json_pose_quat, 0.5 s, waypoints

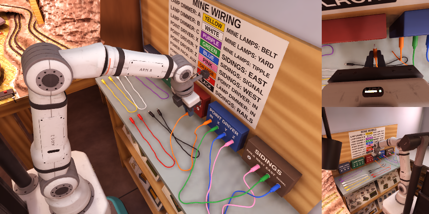R 564 -30 88, 25 0 -97, 0 -100 0, 11. Camera 150 -527 727, 36 62 -69, 86 -52 -2
{"arm": {"position": [0.564, -0.030, 0.088], "rotation": [0.001, -0.992, 0.001, -0.125], "gripper": 0.011}}

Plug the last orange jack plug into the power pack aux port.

{"arm": {"position": [0.570, -0.029, 0.088], "rotation": [0.001, -0.992, 0.000, -0.127], "gripper": 0.000}}
